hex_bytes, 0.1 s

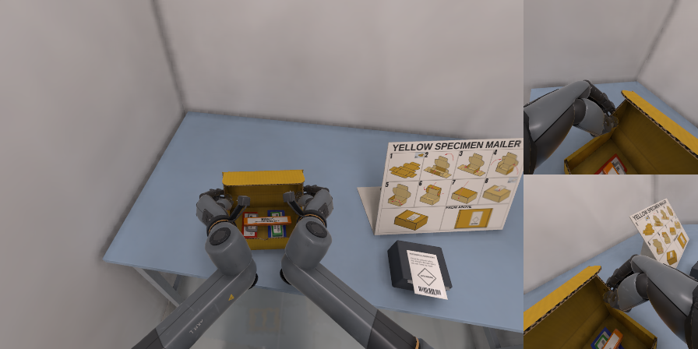R 112 564 404, -35 63 70, 89 -2 46, 0, tips 18 41 122, 25 60 126, 6 55 124, -13 53 119. L -99 563 392, 30 61 74, 92 1 -38, 0, tips 19 -43 122, 25 -61 126, 6 -57 123, -13 -51 120. Base. Head 0 50. Camera 1519, 0 77 64, 100 0 0

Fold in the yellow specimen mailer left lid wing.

7B67EF7F87FB8217F5FE88008008008008008008008008008008008007B88177FE7FE835806FFF800800800800800800800800800800800800800800800800800
